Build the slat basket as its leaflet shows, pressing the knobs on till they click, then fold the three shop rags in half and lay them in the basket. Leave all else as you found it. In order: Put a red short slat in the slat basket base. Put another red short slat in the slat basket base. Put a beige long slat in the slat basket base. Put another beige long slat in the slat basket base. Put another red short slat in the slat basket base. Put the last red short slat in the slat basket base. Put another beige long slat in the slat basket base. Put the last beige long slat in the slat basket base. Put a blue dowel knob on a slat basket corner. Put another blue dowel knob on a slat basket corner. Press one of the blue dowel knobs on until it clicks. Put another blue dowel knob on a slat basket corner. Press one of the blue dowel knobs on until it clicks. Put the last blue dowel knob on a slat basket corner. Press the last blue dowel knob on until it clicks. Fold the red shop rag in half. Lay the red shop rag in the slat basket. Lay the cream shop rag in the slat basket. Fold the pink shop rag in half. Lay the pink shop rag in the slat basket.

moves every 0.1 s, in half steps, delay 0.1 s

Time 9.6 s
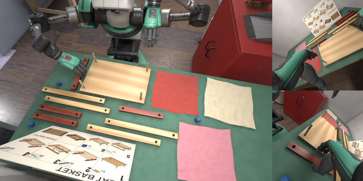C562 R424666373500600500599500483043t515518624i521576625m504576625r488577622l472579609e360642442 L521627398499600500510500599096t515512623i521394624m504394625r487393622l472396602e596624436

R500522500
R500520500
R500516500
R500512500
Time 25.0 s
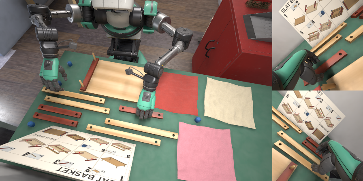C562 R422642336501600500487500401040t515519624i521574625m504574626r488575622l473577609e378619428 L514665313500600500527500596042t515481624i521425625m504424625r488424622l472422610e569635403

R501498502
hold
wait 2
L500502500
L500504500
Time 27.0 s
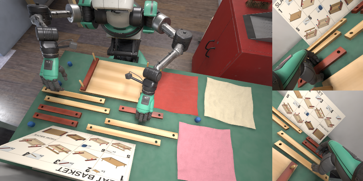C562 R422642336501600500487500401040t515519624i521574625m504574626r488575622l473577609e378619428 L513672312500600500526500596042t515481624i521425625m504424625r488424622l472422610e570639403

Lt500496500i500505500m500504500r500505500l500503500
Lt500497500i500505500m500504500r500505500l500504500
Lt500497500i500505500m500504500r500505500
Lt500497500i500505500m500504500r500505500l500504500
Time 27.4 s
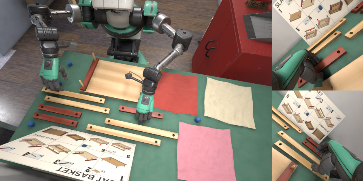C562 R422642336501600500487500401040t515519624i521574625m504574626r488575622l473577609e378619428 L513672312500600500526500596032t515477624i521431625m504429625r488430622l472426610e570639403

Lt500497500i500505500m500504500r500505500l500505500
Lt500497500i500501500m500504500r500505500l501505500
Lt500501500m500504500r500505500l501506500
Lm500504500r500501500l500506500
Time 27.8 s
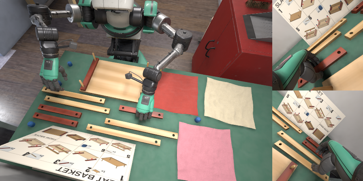C562 R422642336501600500487500401040t515519624i521574625m504574626r488575622l473577609e378619428 L513672312500600500526500596026t515475624i521434626m504434625r488437622l472432610e570639403

Lm500505500l500506500
Lt500488498i500506499m500501500r500502499
Lt501477494i500511497m500502498r500503499
Lt502469490i500515495m500505497r500504499
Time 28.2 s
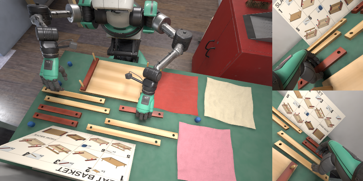C562 R422642336501600500487500401040t515519624i521574625m504574626r488575622l473577609e378619428 L513672312500600500526500596025t515476624i521435625m504437626r488438622l472439610e570639403

Lt502472490m500507497
Lt502472490i499516494m500508497
Lr500505498
hold
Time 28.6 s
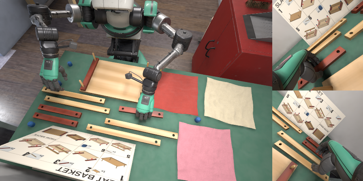C562 R422642336501600500487500401040t515519624i521574625m504574626r488575622l473577609e378619428 L513672312500600500526500596022t516473624i521435625m504437625r487438622l473439610e570639403

hold
L500496500
L500490500
L499482502
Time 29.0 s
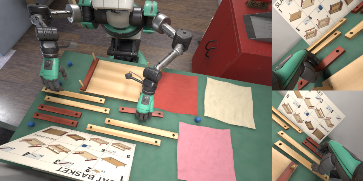C562 R422642336501600500487500401040t515519624i521574625m504574626r488575622l473577609e378619428 L513672312500600500526500596022t516473624i520435625m504437625r487439621l473439610e570639403

L499476502
L500468500e494482500
L500460500e493476502
L499450502t500473490r501503499
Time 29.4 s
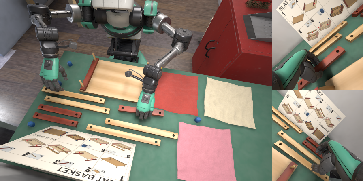C562 R422642336501600500487500401040t515519624i521574625m504574626r488575622l473577609e378619428 L513667312500600500526500596022t516473624i520435625m504437625r487439621l473439610e569637403

L499444502
L500436500
L500432500
L499434502500502500500
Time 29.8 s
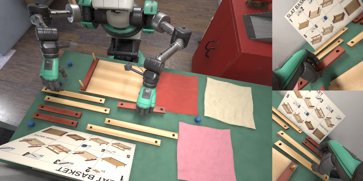C562 R422642336501600500487500401040t515519624i521574625m504574626r488575622l473577609e378619428 L513655312500600500526500596022t516473624i520435625m504437625r488439621l473439610e567632403

L501438504500504500500
L501450509500510500500
L502462515500516500500
L504478522500524500500
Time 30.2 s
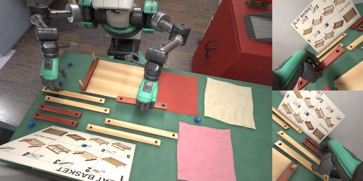C562 R422642336501600500487500401040t515519624i521574625m504574626r488575622l473577609e378619428 L513643313500600500531500595022t516473624i520435625m504437625r488439621l473439610e563627402

L504486526498528499500
L504496528500532500500e524502511
L503498530500534500500
L503498532500536500500
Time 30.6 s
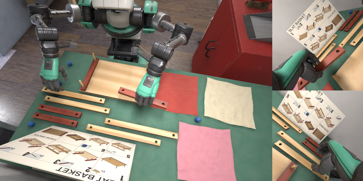C562 R422642336501600500487500401040t515519624i521574625m504574626r488575622l473577609e378619428 L514641318500600499550501586022t516473624i520435625m504437625r488439621l473439610e567628404

L503500532500536500500t499473490
L503500532502534501500
L505500531502534501500
L505500531502534501500
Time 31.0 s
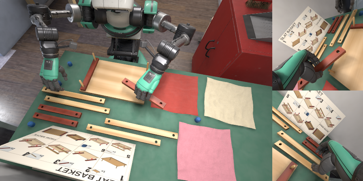C562 R422642336501600500487500401040t515519624i521574625m504574626r488575622l473577609e378619428 L514641325500600499570501571022t515473624i520435625m504437625r488438621l473439610e571630406

L503500532500536500500
L503500532500536500500
L503500532500534500500
L503500530502534501500
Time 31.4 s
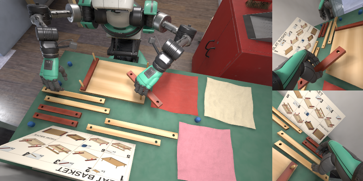C562 R422642336501600500487500401040t515519624i521574625m504574626r488575622l473577609e378619428 L515642331500600499586501551022t515473624i520435625m504437625r488438621l473439610e573632406

L503498530502534501500
L503498530502536501500e501500502
L505500533500536500500
L505500533500534500500
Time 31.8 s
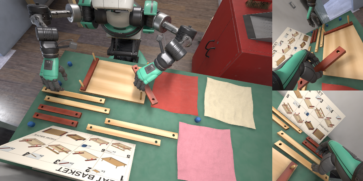C562 R422642336501600500487500401040t515519624i521574625m504574626r488575622l473577609e378619428 L516642338499600500596501527022t515473624i520435625m504437625r488438621l473439610e573633406

L503500530500534500500
L503500530500534500500
L503500530502536501500
L503500530502534501500
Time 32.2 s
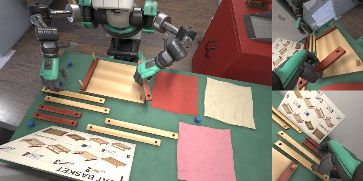C562 R422642336501600500487500401040t515519624i521574625m504574626r488575622l473577609e378619428 L516642344499600499600501503022t515473624i520435625m504437625r488438621l473439610e574634406

L503500530500534500500
L503500530500532500500
L503504526501528498500
L500506521501522498500
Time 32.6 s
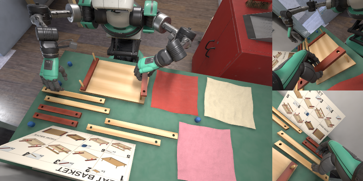C562 R422642336501600500487500401040t515519624i521574625m504574626r488575622l473577609e378619428 L517642350499600499598501479022t515473624i520435625m504437625r488438621l473439610e573636406

L502510515500516500500
L501512509502510501500e505502504
L501512504
L499508502
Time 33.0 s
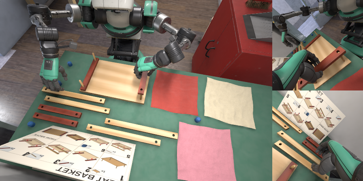C562 R422642336501600500487500401040t515519624i521574625m504574626r488575622l473577609e378619428 L517645353499600500595501469022t515473624i520435625m504437625r488438621l473439610e573637406

L499504502500500500500
hold
L502500501
hold
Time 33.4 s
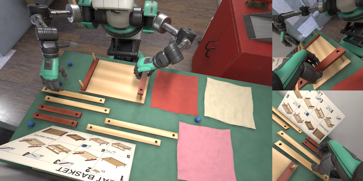C562 R422642336501600500487500401040t515519624i521574625m504574626r488575622l473577609e378619428 L517646353499600500595501468022t515473624i520435625m504437625r488438621l473439610e574637406

hold
L500500500
L500502500
L502506501498500499500
L502510501
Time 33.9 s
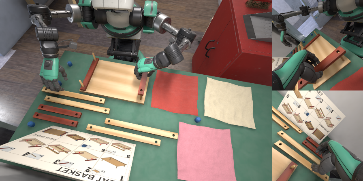C562 R422642336501600500487500401040t515519624i521574625m504574626r488575622l473577609e378619428 L517647353499600500595501469022t515473624i520435625m504437625r488438621l473439610e574637406

L502512501
L500512500
L500512500
L500514500
